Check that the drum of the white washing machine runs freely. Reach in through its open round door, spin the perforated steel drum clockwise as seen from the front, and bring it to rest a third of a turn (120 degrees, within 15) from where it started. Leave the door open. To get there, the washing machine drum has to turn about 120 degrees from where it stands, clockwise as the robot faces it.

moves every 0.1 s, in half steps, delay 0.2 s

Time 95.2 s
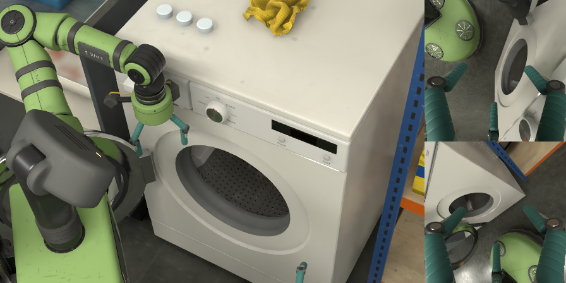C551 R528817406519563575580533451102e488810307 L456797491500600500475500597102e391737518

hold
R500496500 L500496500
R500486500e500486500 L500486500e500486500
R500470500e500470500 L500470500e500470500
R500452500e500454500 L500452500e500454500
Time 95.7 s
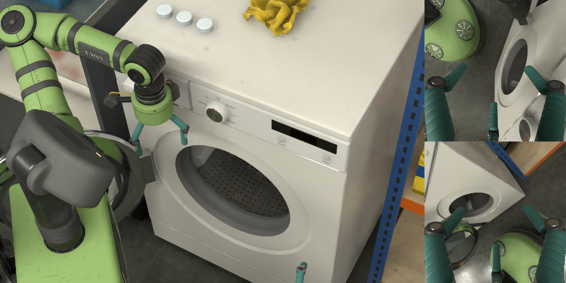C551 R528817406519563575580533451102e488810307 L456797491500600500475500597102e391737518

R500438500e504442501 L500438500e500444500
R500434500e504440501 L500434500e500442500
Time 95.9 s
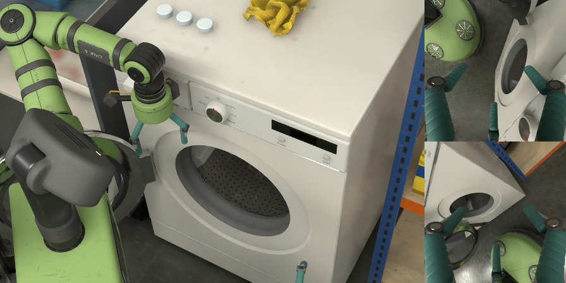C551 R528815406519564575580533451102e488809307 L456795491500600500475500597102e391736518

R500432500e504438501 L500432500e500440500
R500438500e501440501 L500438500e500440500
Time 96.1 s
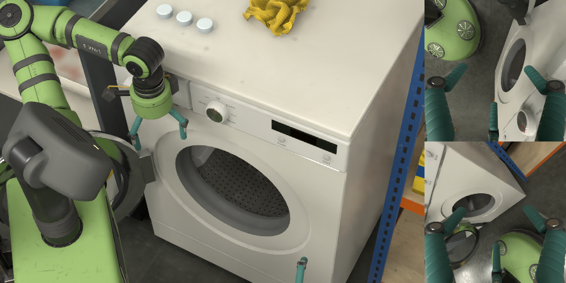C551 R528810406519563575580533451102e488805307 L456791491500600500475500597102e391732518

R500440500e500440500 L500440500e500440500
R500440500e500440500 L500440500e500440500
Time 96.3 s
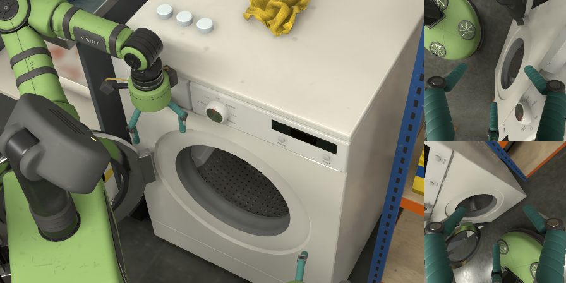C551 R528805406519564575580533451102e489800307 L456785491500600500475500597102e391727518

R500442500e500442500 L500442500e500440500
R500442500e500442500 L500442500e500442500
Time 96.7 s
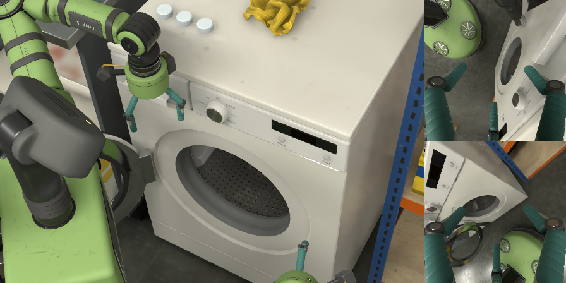C551 R528795406519564575580533451102e489790308 L456776491500600500475500597102e391718518

R500446500e499444499 L500446500e500444500
R500456500e493448499 L500456500e501446501
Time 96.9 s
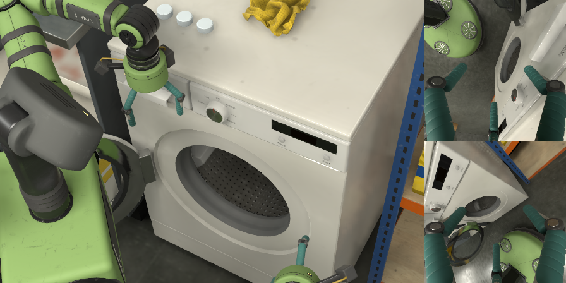C551 R528791406519564575580533451102e489786308 L456771491500600500475500597102e391713518

R500472500e493462499 L500472500e501460501
hold
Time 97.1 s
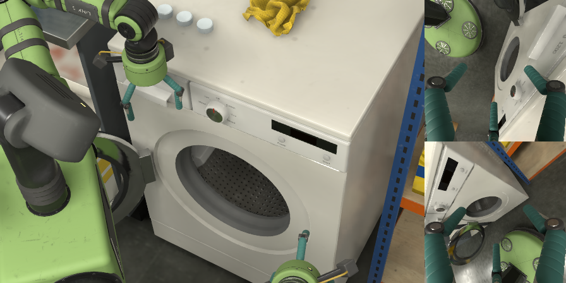C551 R528786406519564575580533451102e489781308 L456767491500600500475500597102e391709518

L500496500
hold
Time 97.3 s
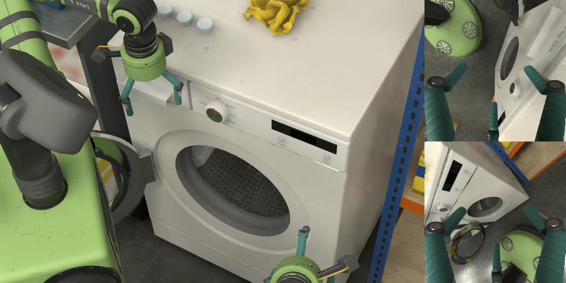C551 R528783406519563575580533451102e488777307 L456764491500600500475500597102e391705518

hold
L513500496496496501500
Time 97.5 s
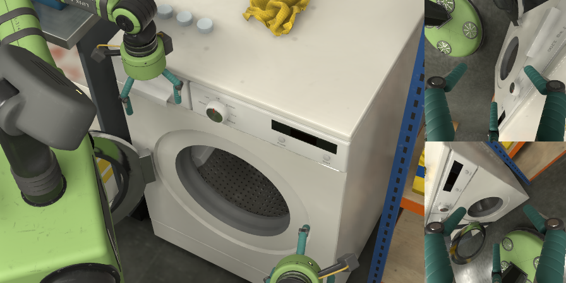C551 R528783406519564575580533451102e488777307 L456764491500600500475500597102e391704518

L527502490493492504500
L546508484485486507500
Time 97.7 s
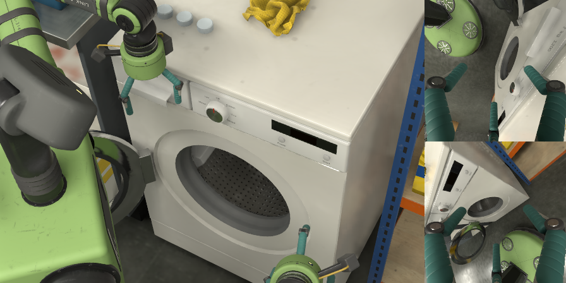C551 R528783406519563575580533451102e488777307 L456763491500600500475500597102e391704518

L558512478479480507500e577534533
L567514470473476508500e573510523
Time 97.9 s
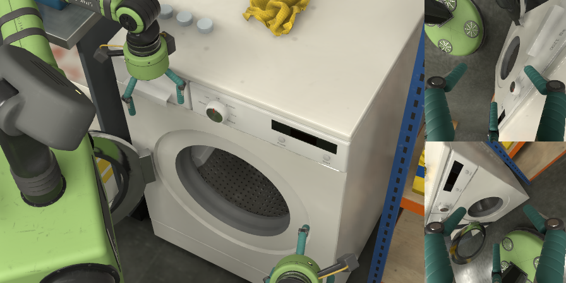C551 R528783406519563575580533451102e488777307 L458763491499600498473502596102e394705519

L573514465469476506500e571478507
L580512458462478505500e569466500
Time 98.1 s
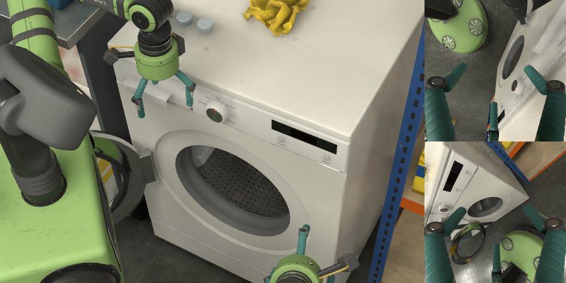C551 R528783406519564575580533451102e488777307 L463765489497600492468506594102e400708523

L584510453456480502500e565470499
L580502455450480499500
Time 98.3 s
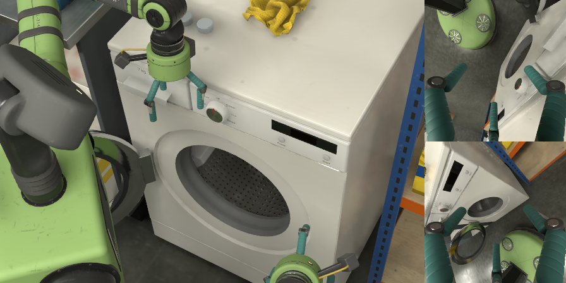C551 R528783406520564575580533451102e488777307 L468766486495599484461513591102e405708524

L570496459449482495500
L555488466449482492500
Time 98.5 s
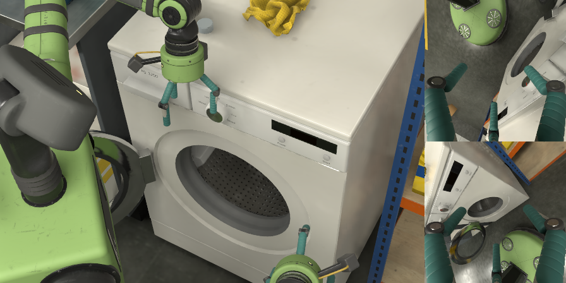C551 R528783406520564575580533451102e488777307 L475766482495596472456523587102e411704523

L541482475449484490500
L527476481449482490500
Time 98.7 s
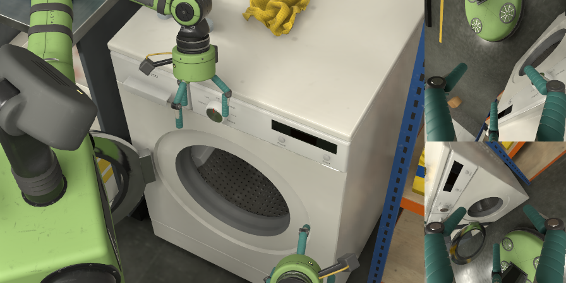C551 R528783406519564575580533451102e488777307 L480766479498591459452535580102e415704524

L514472488450480491500
L504466493453474494500
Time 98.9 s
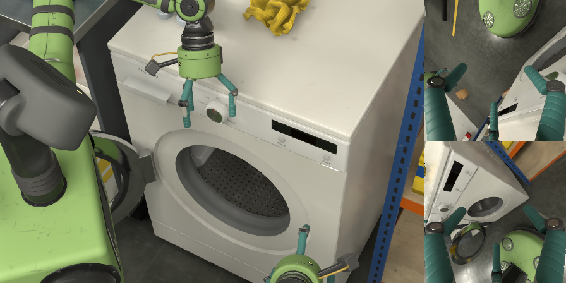C551 R528783406519563575580533451102e488777307 L483765477502585447450547573102e415707525

L496462499459468499500
L489460500466464506500
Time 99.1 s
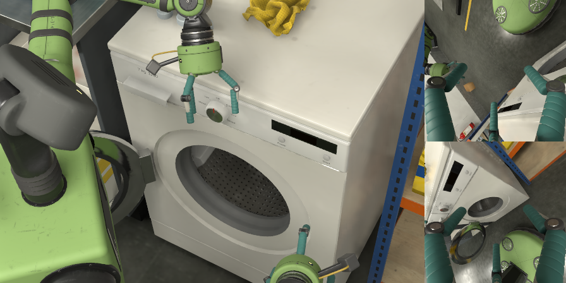C551 R528783406519563575580533451102e488777307 L484762476508577436447557563102e413714526

L484464502472460515500
L480472503479458522500
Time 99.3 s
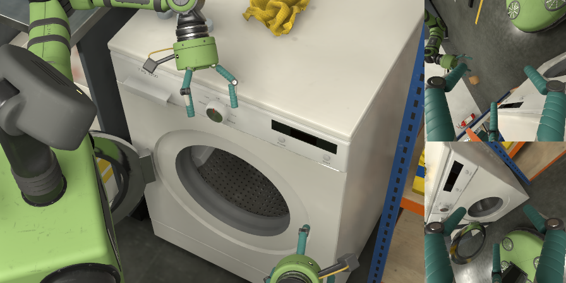C551 R528783406519563575580533451102e488777307 L484759476514569429442564551102e408723527

L476478502483456526500
L469486503486456526500
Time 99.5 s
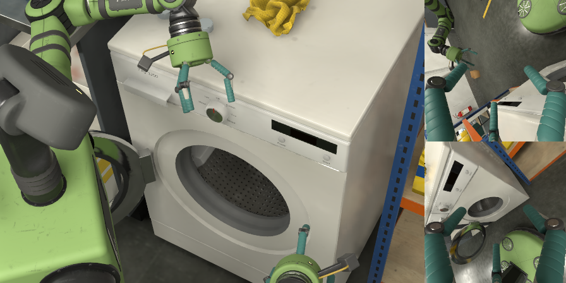C551 R528783406519564575580533451102e488777307 L483756476519564426435565539102e406737527

L466490503485454524500
L462498505483454520500
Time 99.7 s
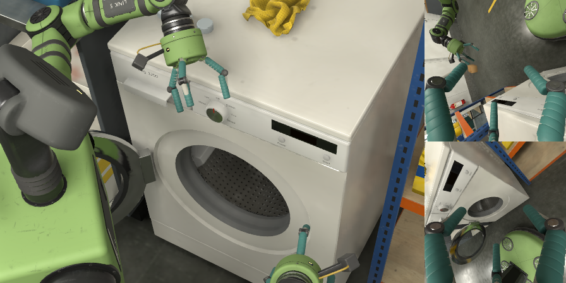C551 R528783406519564575580533451102e488777307 L481755477524562425427562528102e404745525

L459506505479454516500
L459512505478454512500e441592437
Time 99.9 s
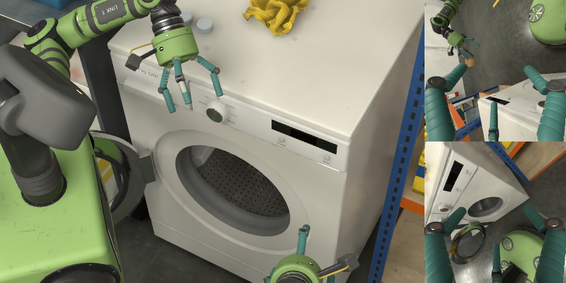C551 R528783406519563575580533451102e488777307 L478754477529561426420558516102e402752523

L460518504473454508500e438588426
L465522505472454506500
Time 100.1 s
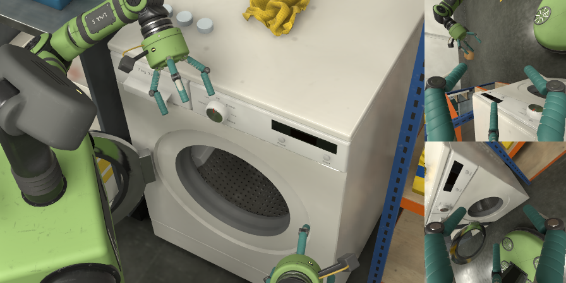C551 R528783406519563575580533451102e488777307 L475754477536558427417555503102e398759519

L470526505469456503500
L479530505469458501500
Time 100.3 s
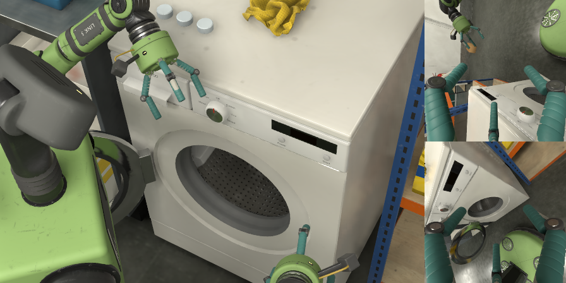C551 R528783406519563575580533451102e488777307 L472756478544554428416553488102e393766514

L486532503467460499500
L493536502466460498500
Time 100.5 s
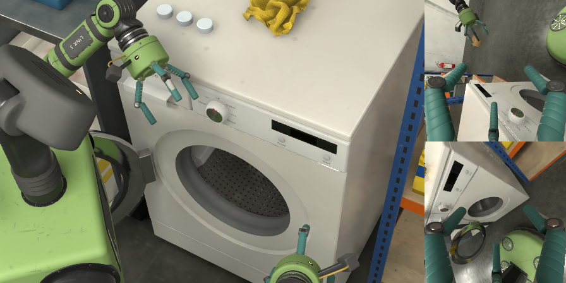C551 R528783406519563575580533451102e488777307 L470758478553548430418551474102e388773507

L500540500463462498500
L510544498463462498500
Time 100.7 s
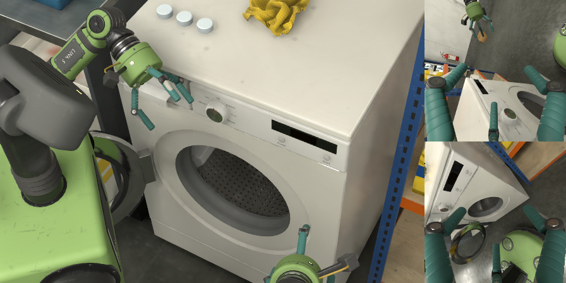C551 R528783406519563575580533451102e488777307 L469760478561542432422548460102e384779499

L517548497462464496500
L528550494462464496500
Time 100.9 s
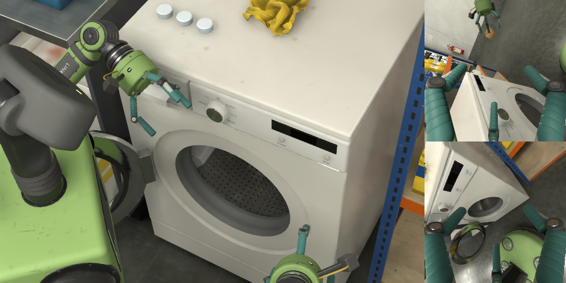C551 R528783406519564575580533451102e488777307 L469763478568535435427544448102e381784490

L537550491460464495500
L546548489459464496500
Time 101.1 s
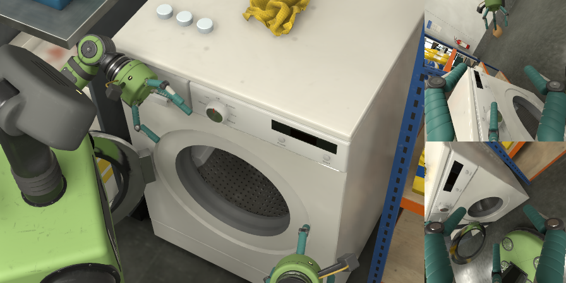C551 R528783406519564575580533451102e488777307 L470767478574527439433539436102e379787482

L556546488460464498500
L563544486460464498500
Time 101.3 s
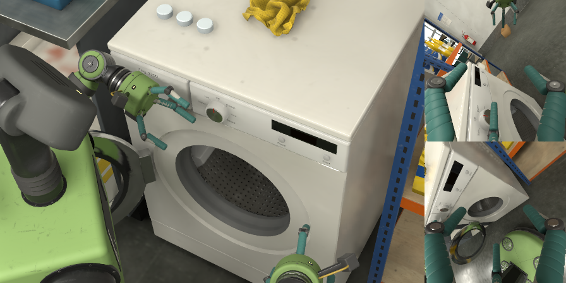C551 R528783406519564575580533451102e488777307 L473771477580520444441532426102e378791473

L569542486462464499500
L573540485460464501500
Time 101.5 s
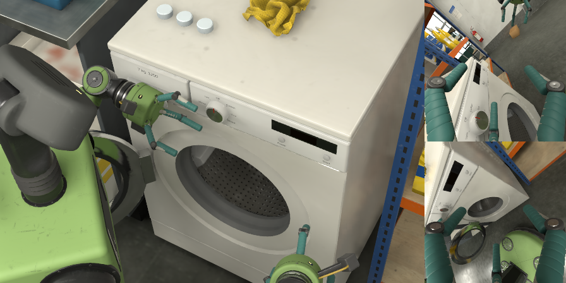C551 R528783406519564575580533451102e488777307 L477775476586513450448524418102e379793465

L576538484462464502500
L570532487468468502500
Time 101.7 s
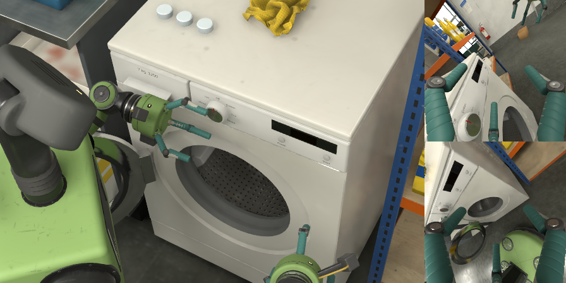C551 R528783406519564575580533451102e488777307 L483778475590508458457515411102e381796457

L558524489473474502500
L538514492
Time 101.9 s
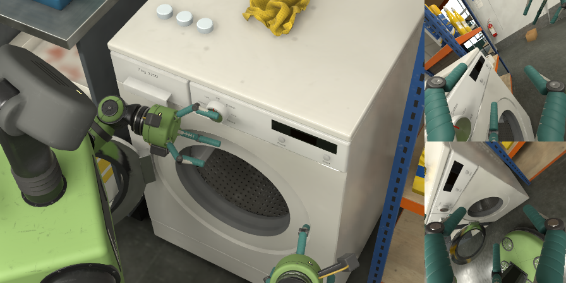C551 R528783406519564575580533451102e488777307 L489781474594504466466505406102e384798450

L520508497490492502500
L507502498
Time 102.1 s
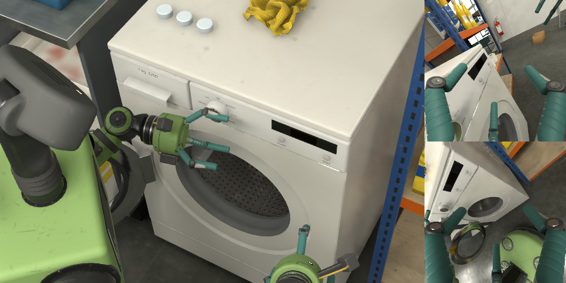C551 R528783406519564575580533451102e488777307 L493783473596502472472498404102e388799445

hold
L500500500
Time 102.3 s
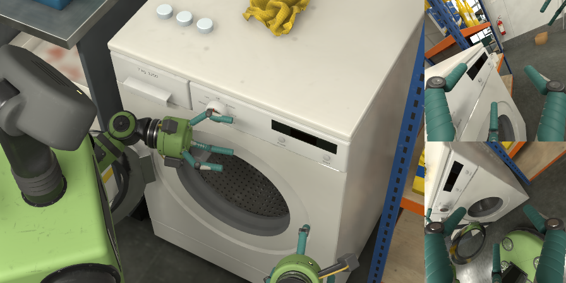C551 R528783406519563575580533451102e488777307 L495784473597502474474496403102e389799443

hold
R500502500 L500502500
R500508500e500506500 L500508500e499506499
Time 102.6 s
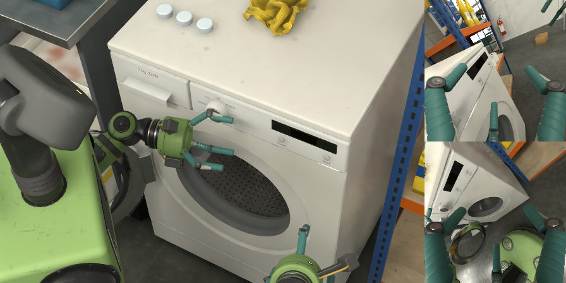C551 R528783406519563575580533451102e488777307 L495784473597502474474495403102e389799442

R500516500e500516500 L500516500e499514499
R500528500e500528500 L500526500e499526499
R500538500e500538500 L500538500e499538499
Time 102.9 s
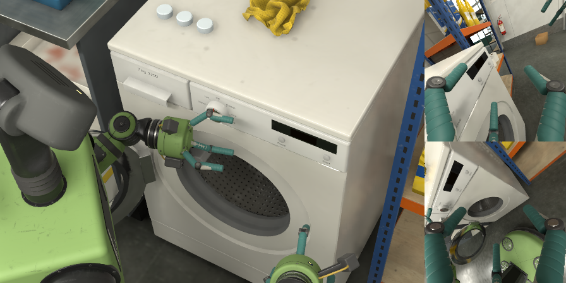C551 R528783406519563575580533451102e488777307 L495784473597502474474495403102e389799442

R500548500e500548500 L500548500e499548499
R500558500e499556499 L500560500e500554497
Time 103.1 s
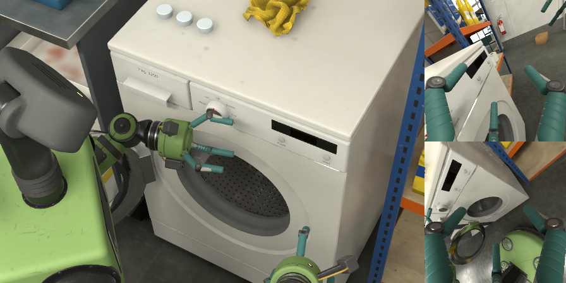C551 R528785406519564575580533451102e488778307 L495786473597502474474495403102e389801442

R500568500e496560499 L500568500e499556496
R500566500e496560499 L500566500e499556496
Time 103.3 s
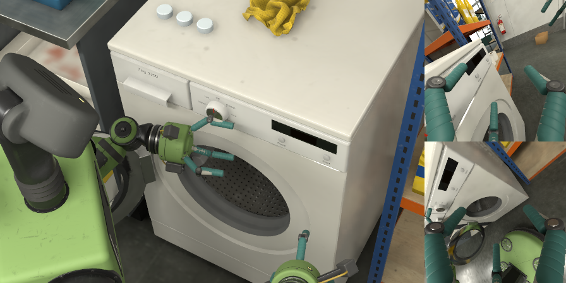C551 R528788406519564575580533451102e488782307 L495789473597502474475495403102e389804442

R500562500e499558499 L500562500e499556499
R500556500e500556500 L500556500e500556500
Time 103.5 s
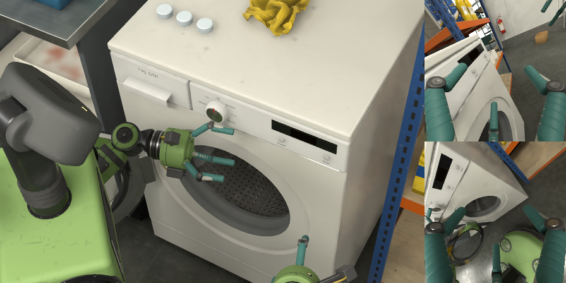C551 R528793406519564575580533451102e487786307 L495794473597502474475495403102e389808442

R500556500e500556500 L500556500e500556500
R500556500e500556500 L500556500e499556499
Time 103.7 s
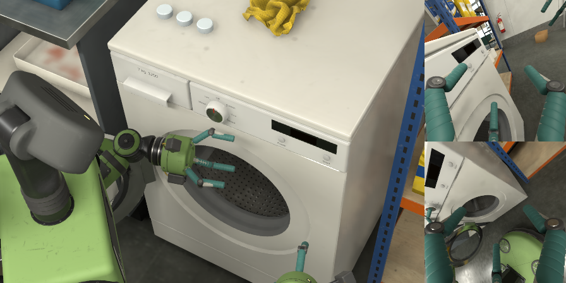C551 R528799406519564575580533451102e487791307 L495799473597502474474495403102e389813442

R500556500e500556500 L500556500e500556500
R500554500e501556501 L500554500e500556500
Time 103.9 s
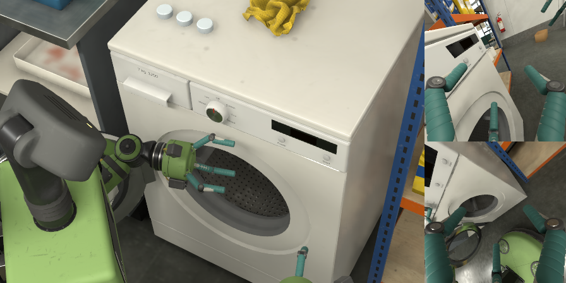C551 R528803406519563575580533451102e487795307 L495804473597502474474495403102e389817442

R500556500e500556500 L500556500e500556500
R500554500e501556501 L500554500e500556500
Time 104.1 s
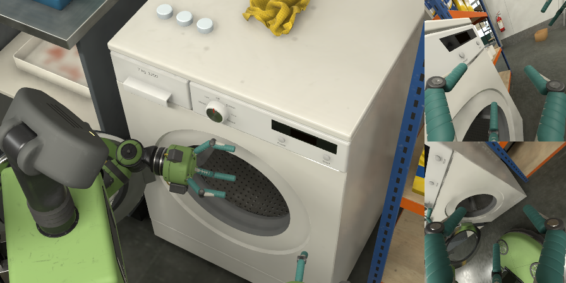C551 R528807406519563575580533451102e487800307 L495808473597502474474495403102e389822442

R500554500e501556501 L500554500e500556500
R500554500e501556501 L500554500e500556500
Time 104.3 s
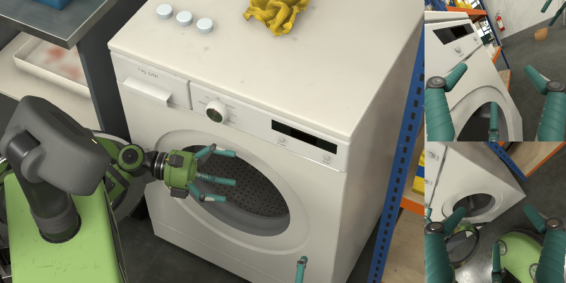C551 R528812406519564575580533451102e487804307 L495813473597502474474495403102e389826442

R500556500e500556500 L500556500e500556500
R500556500e500556500 L500556500e500556500
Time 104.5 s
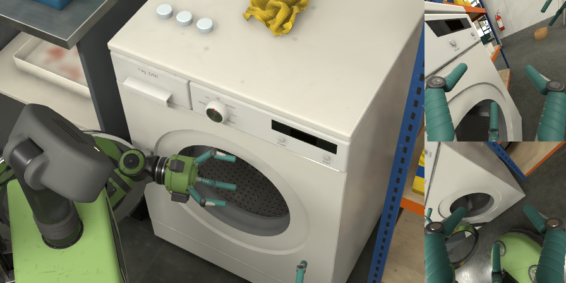C551 R528816406519564575580533451102e487809307 L495817473597502474474495403102e389830442

R500556500e501556499 L500556500e500556500
R500556500e500556500 L500556500e500556500
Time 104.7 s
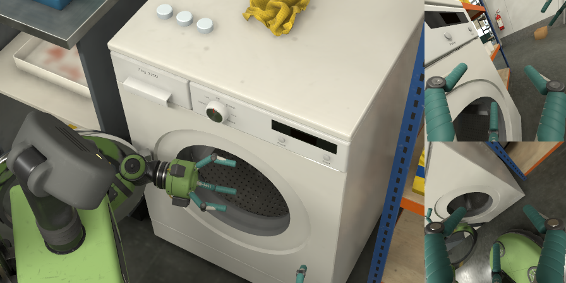C551 R528820406519564575580533451102e487813307 L495821473597502474474495403102e389835442

R500554500e501554499 L500554500e500556500
R500556500e500556500 L500556500e500556500
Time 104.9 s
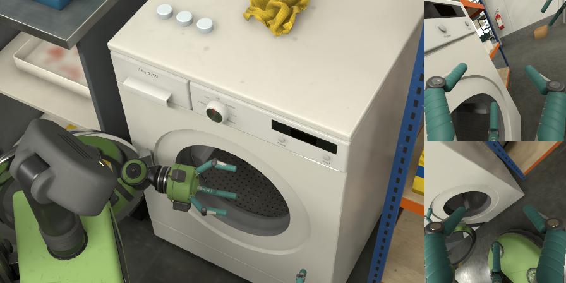C551 R528825406519563575580533451102e487817307 L495826473597502474474495403102e389839442

R500556500e500556500 L500556500e500556500
R500558500e500556500 L500558500e500556500
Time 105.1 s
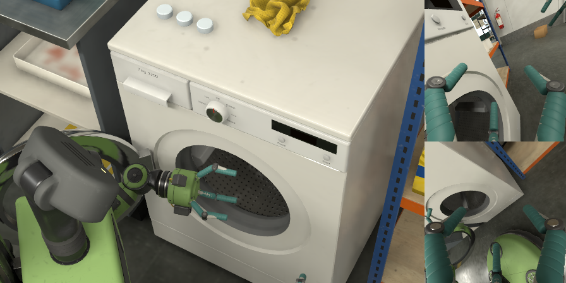C551 R528829406519563575580533451102e487822307 L495830473597502474474495403102e389844442

R500556500e500556500 L500556500e500556500
R500556500e500556500 L500556500e500556500
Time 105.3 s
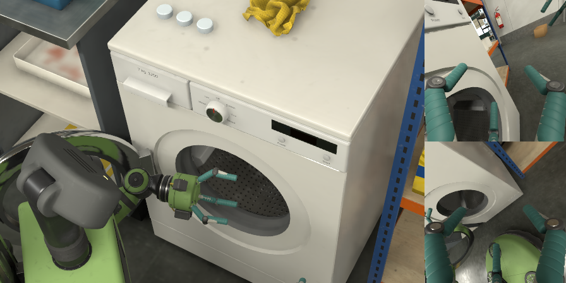C551 R528834406519563575580533451102e487826307 L495834473597502474474495403102e389848442

R500556500e500556500 L500556500e500556500
R500554500e501556501 L500554500e499556501
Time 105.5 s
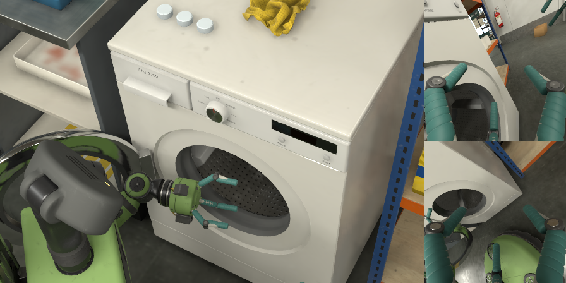C551 R528838406519563575580533451102e487831307 L495839473597502474474495403102e389852442

R500554500e501556501 L500554500e499556501
R500554500e501556501 L500554500e499556501
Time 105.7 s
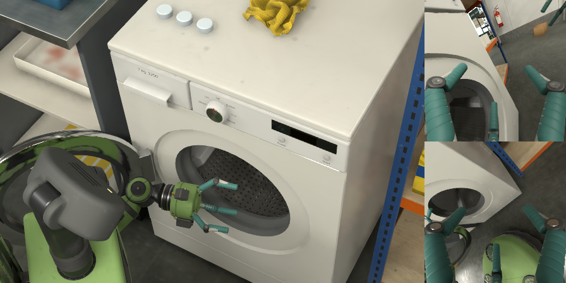C551 R528842406519563575580533451102e487835307 L495843473597502474474495403102e389857441

R500552500e503554500 L500552500e499556501
R500544500e506552500 L500546500e500558503
